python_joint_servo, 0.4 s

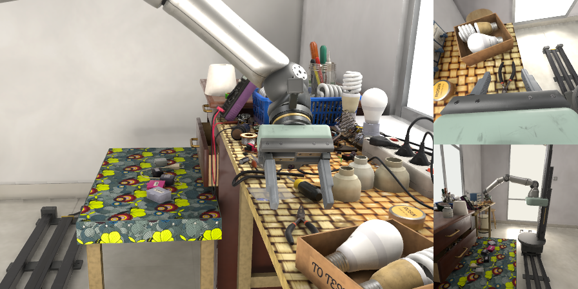R joints -3 73 -7 57 -48 66 -58, 706 -169 745, -5 -76 -64, -100 7 0, 68. Torso joints 457. Base. Camera 519 -774 1005, 10 96 -28, 100 -10 1
arm.servo_j([-0.059, 1.268, -0.122, 0.988, -0.846, 1.152, -1.019])
arm.gripper.move(0.068)
torso.move(0.457)
base.move(0.000, 0.000, 0.000)

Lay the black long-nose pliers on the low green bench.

arm.servo_j([-0.027, 1.299, -0.136, 0.991, -0.858, 1.102, -1.013])
